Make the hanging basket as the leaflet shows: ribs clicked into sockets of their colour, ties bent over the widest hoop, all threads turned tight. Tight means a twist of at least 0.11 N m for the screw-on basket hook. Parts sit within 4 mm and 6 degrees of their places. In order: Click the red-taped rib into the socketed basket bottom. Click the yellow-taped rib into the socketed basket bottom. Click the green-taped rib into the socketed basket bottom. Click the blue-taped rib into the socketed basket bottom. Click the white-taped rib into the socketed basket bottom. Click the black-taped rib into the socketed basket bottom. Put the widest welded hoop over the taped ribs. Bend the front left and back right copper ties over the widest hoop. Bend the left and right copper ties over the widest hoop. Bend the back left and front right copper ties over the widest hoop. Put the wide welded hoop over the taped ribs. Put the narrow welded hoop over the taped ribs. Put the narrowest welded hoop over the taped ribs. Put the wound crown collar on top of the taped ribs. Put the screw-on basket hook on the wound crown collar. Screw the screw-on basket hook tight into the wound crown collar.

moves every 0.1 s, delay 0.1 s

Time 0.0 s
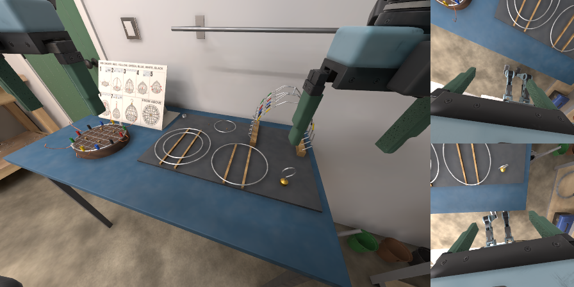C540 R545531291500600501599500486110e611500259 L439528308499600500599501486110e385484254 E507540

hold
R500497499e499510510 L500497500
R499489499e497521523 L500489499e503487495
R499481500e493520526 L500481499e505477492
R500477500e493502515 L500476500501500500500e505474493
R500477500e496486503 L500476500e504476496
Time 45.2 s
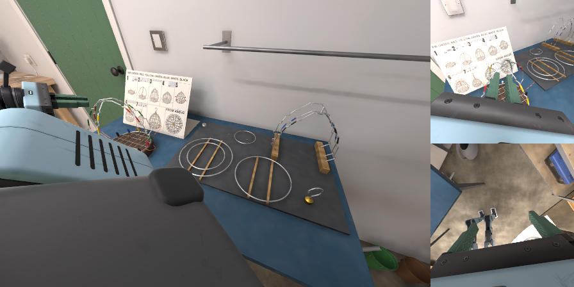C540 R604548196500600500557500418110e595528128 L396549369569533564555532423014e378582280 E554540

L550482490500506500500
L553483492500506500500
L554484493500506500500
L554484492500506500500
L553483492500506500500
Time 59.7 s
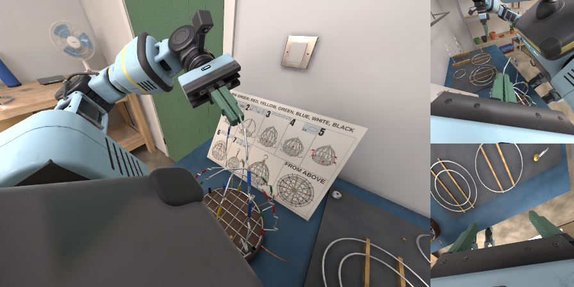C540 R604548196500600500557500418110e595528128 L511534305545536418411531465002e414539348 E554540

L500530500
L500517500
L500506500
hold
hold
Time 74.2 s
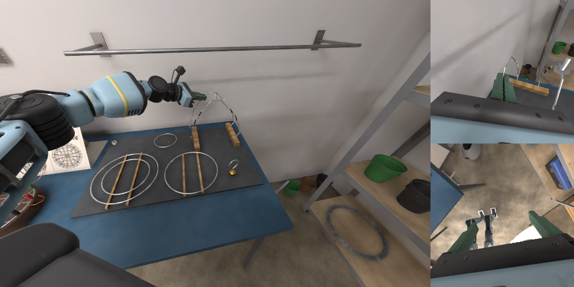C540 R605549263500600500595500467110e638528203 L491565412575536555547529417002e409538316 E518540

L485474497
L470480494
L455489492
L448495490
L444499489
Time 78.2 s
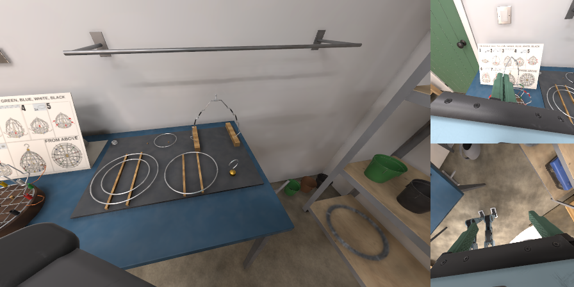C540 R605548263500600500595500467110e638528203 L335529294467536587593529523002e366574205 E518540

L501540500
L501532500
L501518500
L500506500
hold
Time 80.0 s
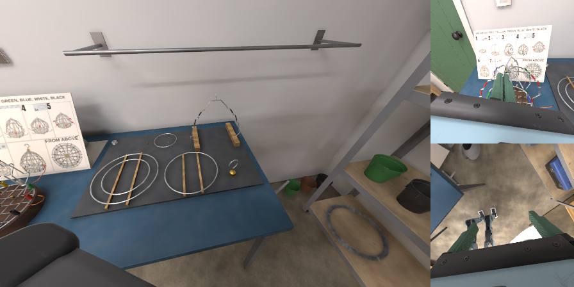C540 R605548263500600500595500467110e638528203 L335551295466534588592532523002e377589200 E518540

L500513500498500499500
L500513500497500500500
L500513499496500500500
L499514500
hold
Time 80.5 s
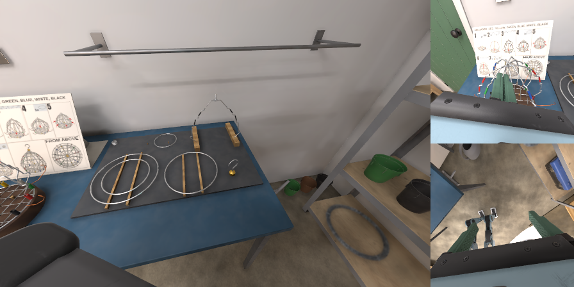C540 R605549263500600500595500467110e638528203 L334555295465534587591533523002e379592200 E518540

hold
L498505501498500498500
L498498501500500498500
L499497501
L500497500
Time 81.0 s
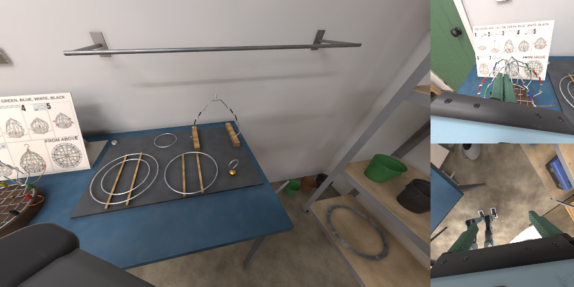C540 R605548263500600500595500467110e638528203 L334555295465535587592532524002e380591199 E518540

hold
hold
hold
L500499500501500500512
hold
hold
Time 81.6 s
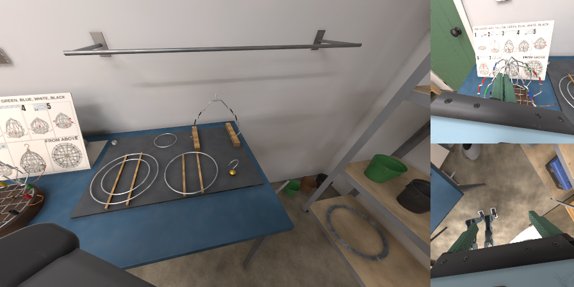C540 R605548263500600500595500467110e638528203 L334555295466535587592532524002e379591199 E518540

hold
L502499498
L507495486
L514490477499501500500
L527492489498505501500
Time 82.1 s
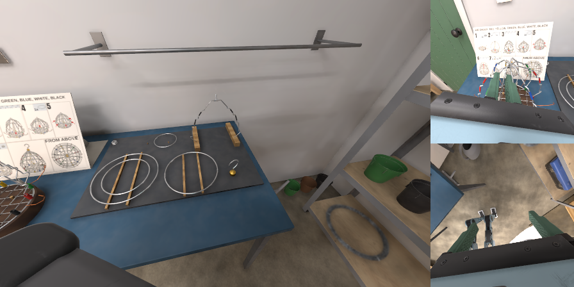C540 R605548263500600500595500467110e638528203 L336553293466534587592532524014e380591198 E518540

L538497512498510501500
L543503530497513500500
L543505538497514500500e485496518
L543506541497514501500
L543506541497513501500
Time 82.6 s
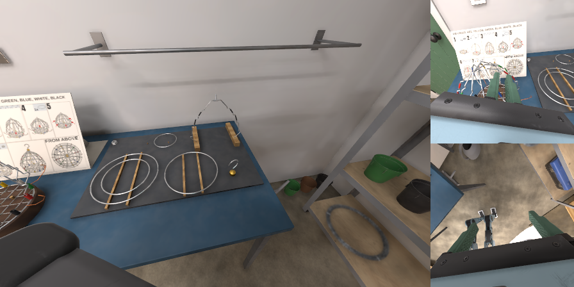C540 R605548263500600500595500467110e638528203 L357553302483538591594533504014e376589202 E518540

L543506540497513501500
L543506540497514501500
L543506540497514500500
L543505540497513500500
L543505539497513501500
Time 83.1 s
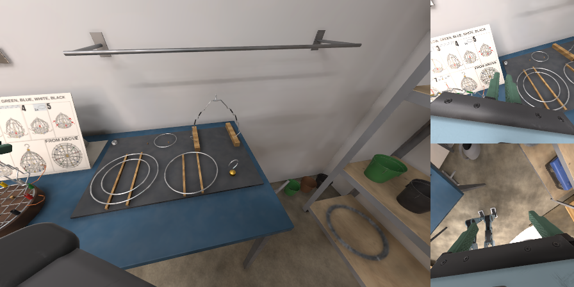C540 R605548263500600500595500467110e638528203 L378556321503543590592534481014e367583214 E518540

L544505538497514501500
L545505537497513500500
L546503535498512500500
L548501533498511501500
L550500530498511501500
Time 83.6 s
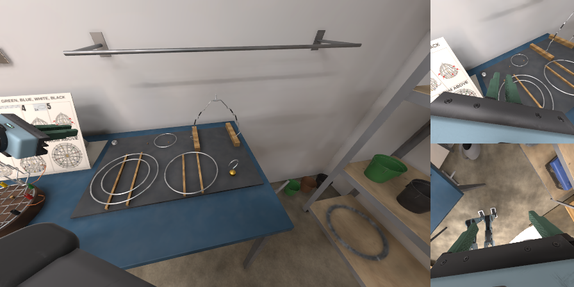C540 R605548263500600500595500467110e638528203 L402559341523548585584533458014e358571235 E518540

L551499528498510500500
L552498526498510500500
L552497525498509500500
L552497525499509500500
L553497525499509500500
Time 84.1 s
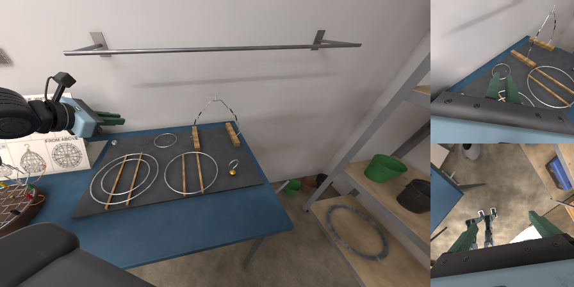C540 R605548263500600500595500467110e638528203 L430559355538552576575532442014e357552260 E518540

L553498525498509500500
L553498525498509500500e527459545
L552497525498510500500e531467543
L553497525498510500500
L553496525499509500500
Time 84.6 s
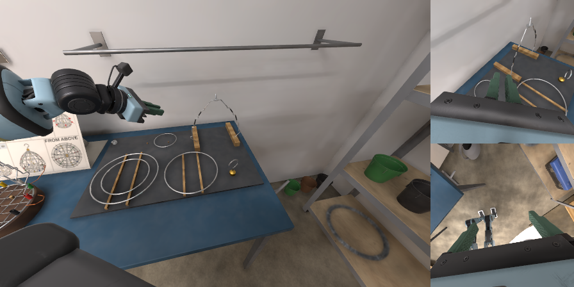C540 R605548263500600500595500467110e638528203 L457559368549556567563530429014e369530284 E518540

L552497524499509500500
L549497523498509500500
L541497520498507500500
L531497515499505499500
L517498508500503499500
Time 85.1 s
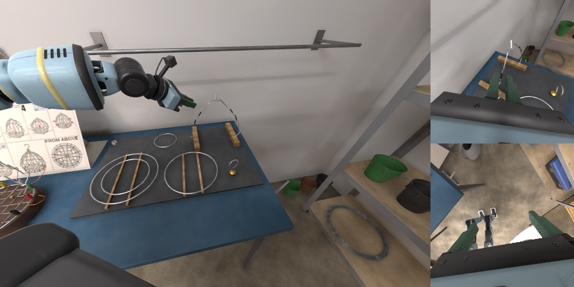C540 R605548263500600500595500467110e638528203 L485558380559559555550527418014e393518304 E518540

hold
hold
hold
hold
hold
hold
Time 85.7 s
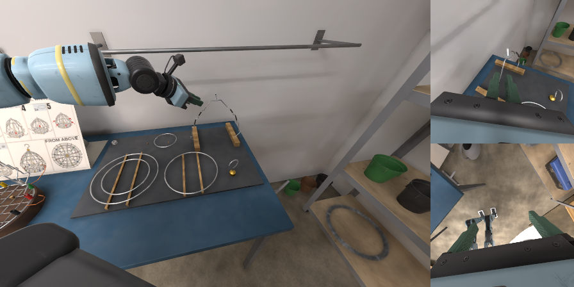C540 R605548263500600500595500467110e638528203 L488558382560558555549527417014e394518304 E518540

L507508508
L515516515
L519520517
L516516515e518509512
L509509508
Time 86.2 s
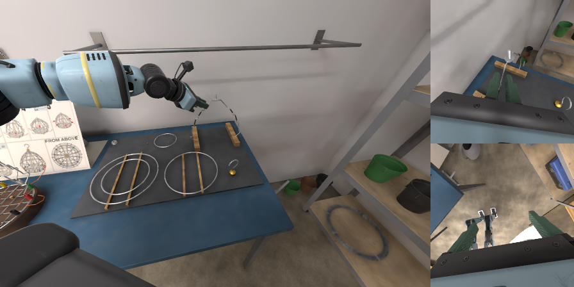C540 R605548263500600500595500467110e638528203 L494564387560558554549527417014e400519308 E518540

hold
L500499500
hold
L500500500500500500487
hold
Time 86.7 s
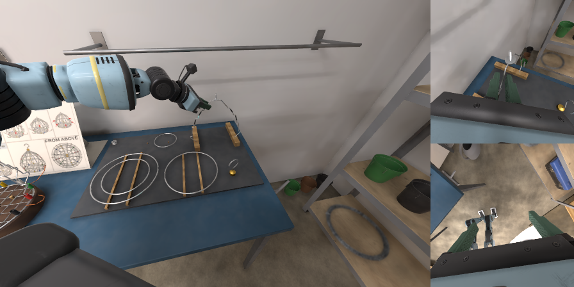C540 R605548263500600500595500467110e638528203 L495565389560558555549527417014e403521310 E518540

L500500500
hold
L500498500
L500489500
L499480499
L501475493
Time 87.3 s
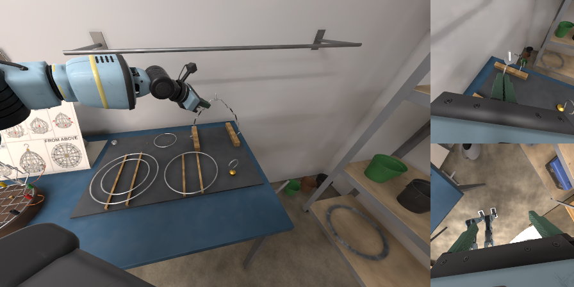C540 R605548263500600500595500467110e638528203 L495564389560558555549527417002e403521310 E518540

L502475484500501501500
L501476472500504501500
L498478462500509500500
L494475459500513500500
L490471460500516500500
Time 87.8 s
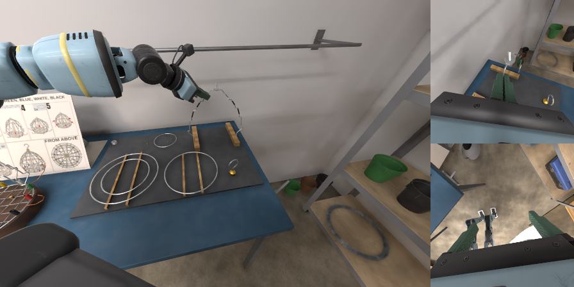C540 R605548263500600500595500467110e638528203 L495551378563558551544527414002e397515305 E518540

L489468462500517500500
L489468462500518500500
L489469463500518500500
L489471464500517500500
L491476471500513499500
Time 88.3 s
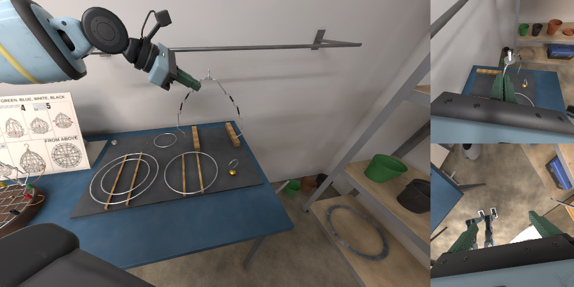C540 R605548263500600500595500467110e638528203 L490535357575559530516528405002e385517298 E518540

L493482479500510499500
L497490489499506500500
L499497496
hold
L500500500
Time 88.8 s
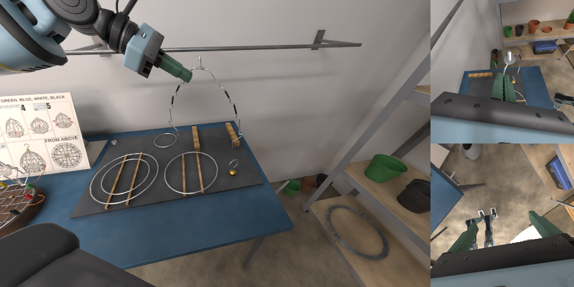C540 R605548263500600500595500467110e638528203 L487527348579559518502527404002e383517295 E518540

hold
B500501501
B499504502
B499508504
B499512506
B498515507
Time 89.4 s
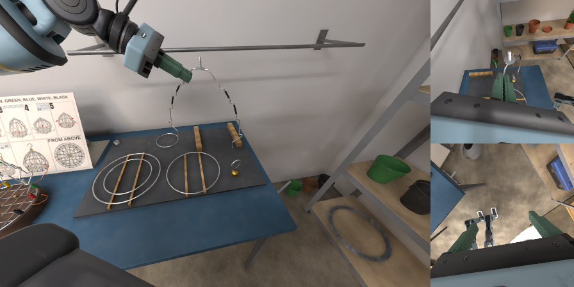C540 R605548263500600500595500467110e639528202 L487527348579559518502527404002e383517296 E518540

B498517509
B497520510
B497523512
B497526513
B496528514
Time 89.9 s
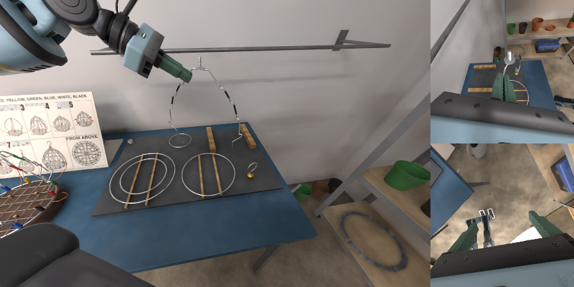C540 R605548263500600500595500467110e638528203 L487527348579559518502527404002e382517295 E518540

B496530515
B496532517
B495534518
B495536518
B495537519
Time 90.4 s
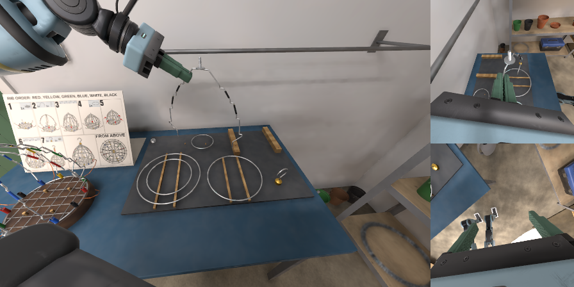C540 R605548263500600500595500467110e640528201 L487527348579559518502527404002e385517296 E518540

B495538519
B494539520
B494540520
B494540521
B495539520
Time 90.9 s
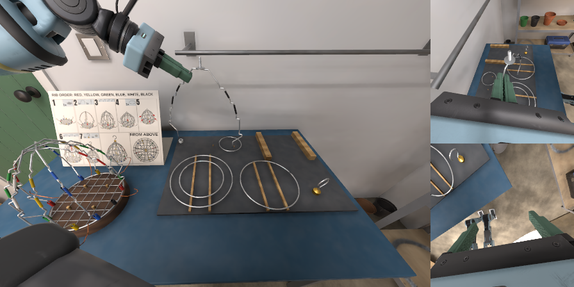C540 R605548263500600500595500467110e640528201 L487527348579558518502527404002e385517296 E518540

B495539520
B495539520
B495538520
B495537519
B495536518
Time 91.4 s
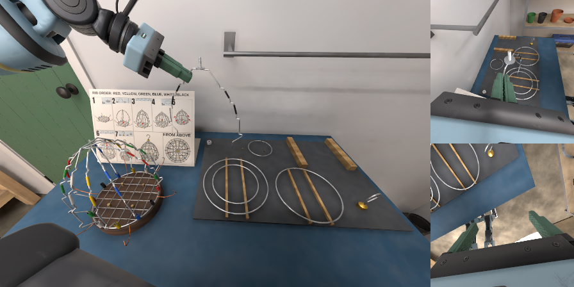C540 R605548263500600500595500467110e640528201 L487527348579558518502527404002e385517296 E518540

B495534517
B495532516
B496531516
B496529515
B497526513
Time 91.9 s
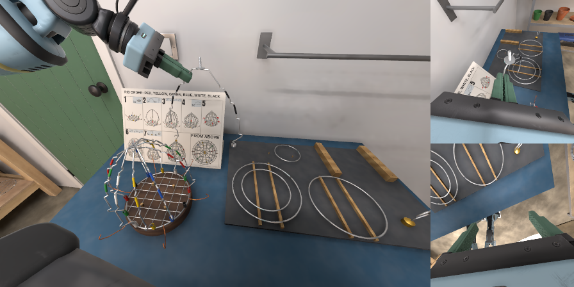C540 R605548263500600500595500467110e640528202 L487527348579558518502527404002e385518296 E518540

B497523511
B497520510
B498517509
B498514508
B499511506
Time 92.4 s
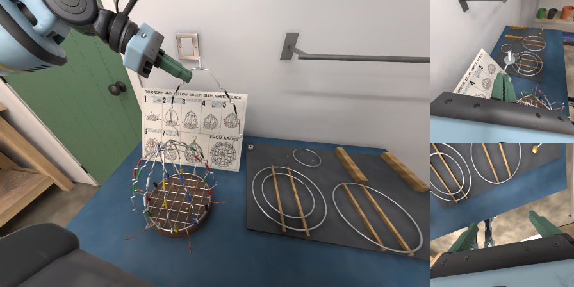C540 R605548263500600500595500467110e639528202 L487527348579558518502527404002e384518296 E518540

B499508504
B499505502
hold
hold
hold
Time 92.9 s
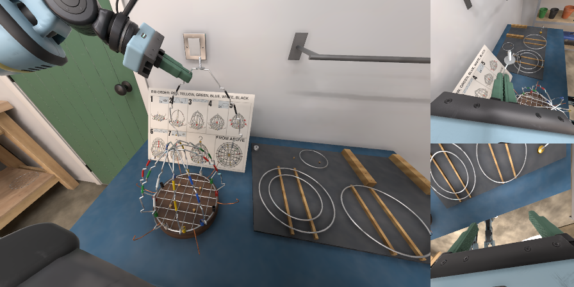C540 R605548263500600500595500467110e638528203 L487527348579558518502527404002e383517295 E518540

hold
hold
L494492487500505500500
L489485473500510500500
L483485460501510500500
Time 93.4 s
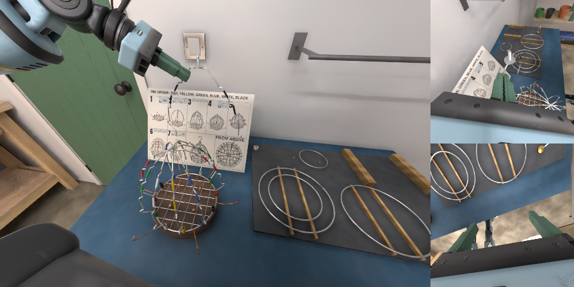C540 R605548263500600500595500467110e638528203 L485524344580558514497527404002e382518295 E518540

L478490452501507500500
L476496449
L477503452
L483519465
L490534480
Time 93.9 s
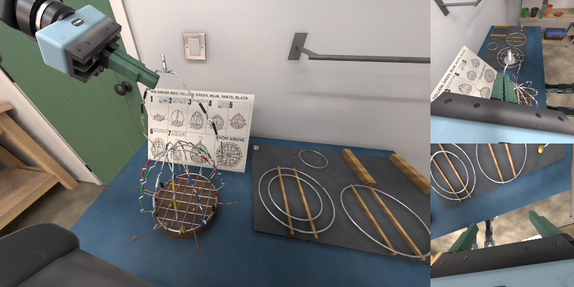C540 R605548263500600500595500467110e638528203 L474522320581558508490528405002e370523283 E518540

L496543492
L499545498
L500540500
L500531500
L500518500
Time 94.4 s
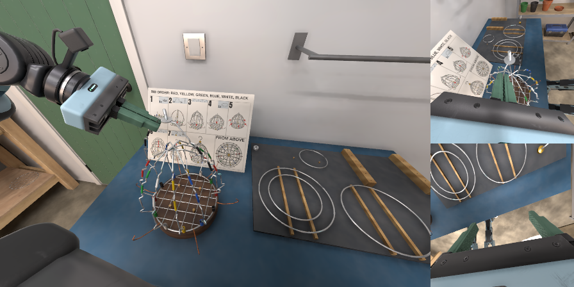C540 R605548263500600500595500467110e638528203 L472543317581558508489528405002e363534276 E518540

hold
hold
hold
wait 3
L501503498499500499500
L502507496
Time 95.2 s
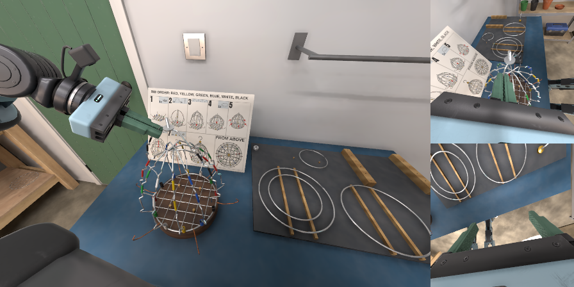C540 R605548263500600500595500467110e638528203 L472546317581558508489528404002e363535276 E518540

L501510496
L500512498
L500513500
L500514500
L500514500
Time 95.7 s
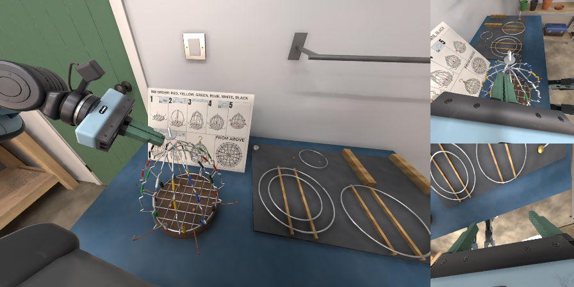C540 R605548263500600500595500467110e638528203 L473552315581558507489527404002e362537274 E518540

L500513500501499501500
L500513501501499503500
L500514500501500504500
L500514500
L500513500
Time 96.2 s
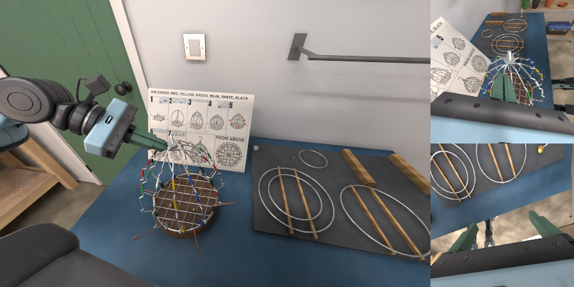C540 R605548263500600500595500467110e638528203 L473556316581558510491529405002e361539274 E518540

hold
hold
L500512500
L500514500
hold
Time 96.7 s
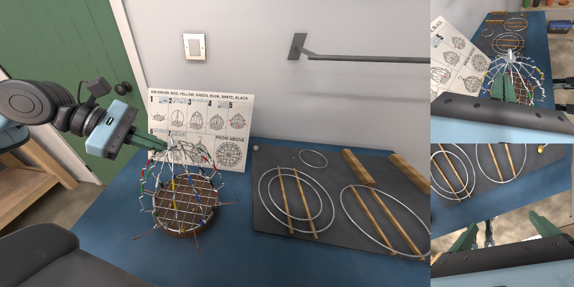C540 R605548263500600500595500467110e638528203 L472557316581558510491529405002e361539274 E518540

hold
hold
L500504499498501501500
L500498499497501499500
L500496499
hold
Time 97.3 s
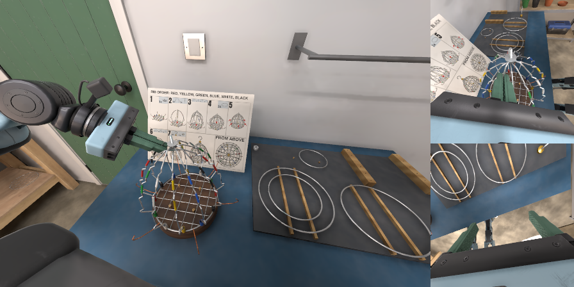C540 R605548263500600500595500467110e638528203 L472557315581558508490527404002e361539273 E518540

hold
hold
hold
L500499500500500499511
hold
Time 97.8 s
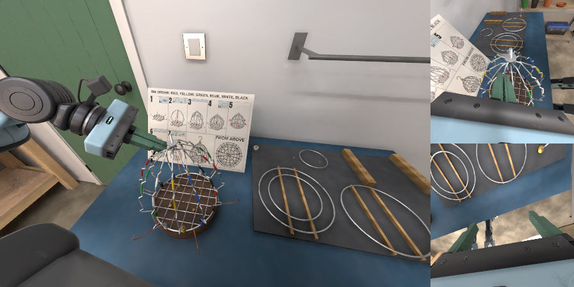C540 R605548263500600500595500467110e638528203 L473557315581558508490527404002e362538274 E518540

hold
hold
L494496498
L484489497
L478484497
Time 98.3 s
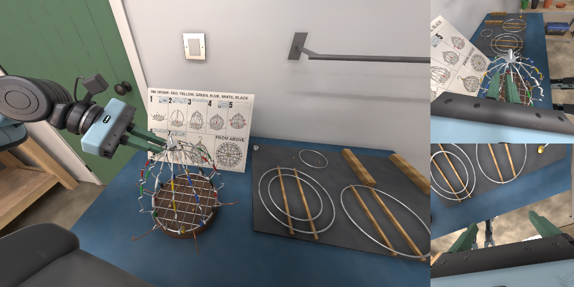C540 R605548263500600500595500467110e638528203 L471555315581558508490527404013e361539273 E518540

L477485497
L484489498
L493495499
hold
hold
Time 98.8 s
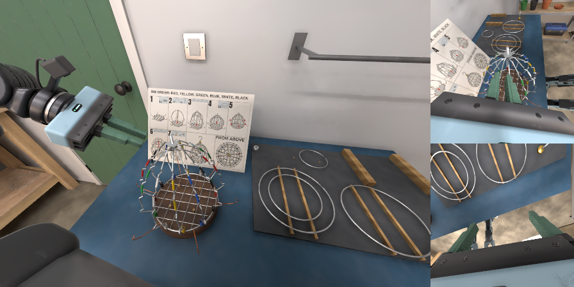C540 R605548263500600500595500467110e638528203 L463549314581558508490527404013e359543267 E518540

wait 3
R500501500 L500501501
Re500497498 Le499495498
R500501500e500494496 L500501500e499491497
Re500491495 L500501500e499489496
Re500491495 L500502500e499489496
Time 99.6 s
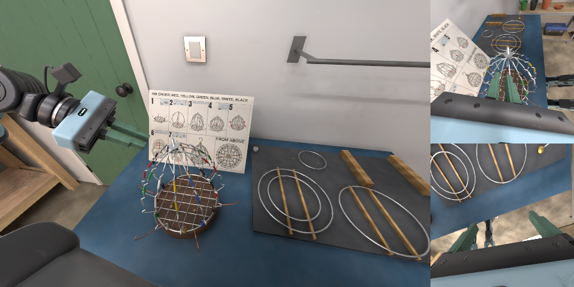C540 R605551264500600500594500467110e639530203 L463553315581558508490527404013e359544267 E518540

R500501500e500488494 Le499486496
Re500486493 L500501500e498483495
Re500485493 Le498481495
Re499484493 Le499480496
Re499484493 L500501501e499480497
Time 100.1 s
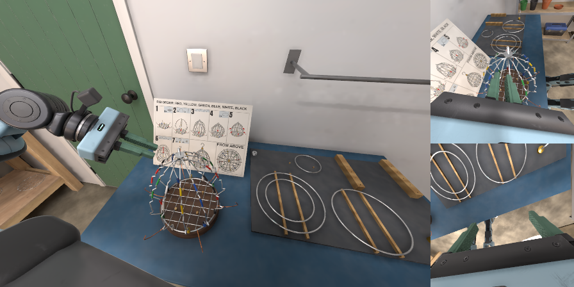C540 R607563268500600500594500467110e640533203 L464565319582557508490527404013e359546268 E518540

Re499484494 Le499480497
R500500499e499484494 Le499479498
Re499483494 L500499500e500479498
Re498485495 Le500482499
R500500500e499489497 Le500486499
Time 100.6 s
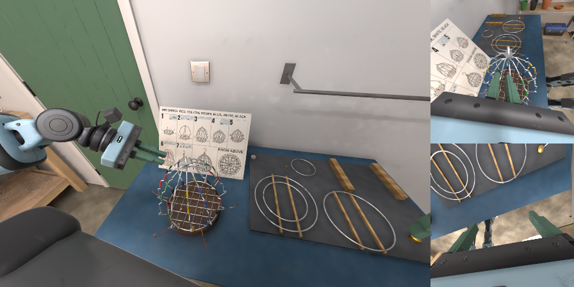C540 R608574272500600500594500467110e641537205 L466575324582557508490527404013e360548272 E518540

R500499500e499493498 L500499500
Re499496500
hold
hold
hold
hold
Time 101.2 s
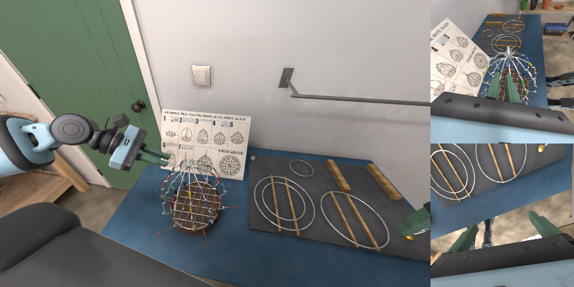C540 R609578274500600499594500467110e641537206 L467579326581558508490527404013e361547274 E518540

hold
R492500510501499500460 L501500507498496501500
R484501521502499500460 L501501514495491502500
R478501530502499500460 L502501520493488503500
R474501535502499501460 L503501522492486504500
